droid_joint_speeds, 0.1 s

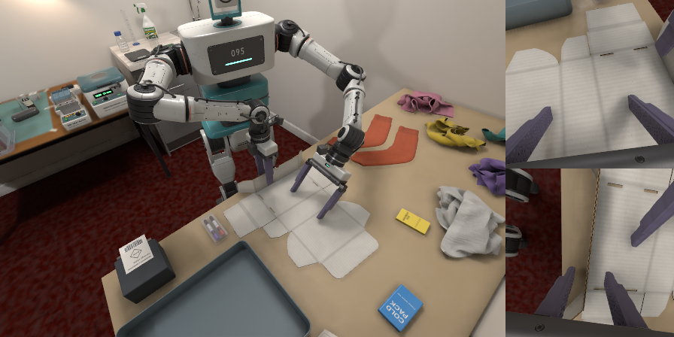R joints 93 19 -107 104 82 -73 -12, 425 -36 59, 12 1 -99, 98 14 12, 50. L joints 65 31 -78 72 96 -56 -50, 565 57 20, 10 -58 -81, -99 -16 -1, 128. Torso joints 367. Base. Camera 945 -246 676, -67 21 -71, 38 92 -8

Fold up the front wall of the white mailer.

[-0.07, -0.09, 0.03, -0.19, 0.20, -0.07, -0.15, 0.61, 0.00, 0.01, 0.00, 0.02, -0.01, 0.00, 0.02, 0.00, 0.001, 0.000, 0.000, 0.00]
